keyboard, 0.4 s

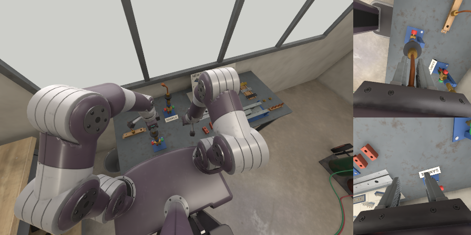R 74 710 374, -7 96 29, -98 0 -22, 51. L -130 609 290, -1 100 0, -41 0 91, 22. Base. Camera 1728, 0 86 50, 100 0 0

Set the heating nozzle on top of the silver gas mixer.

L> a1 s5 k1 e51 x22
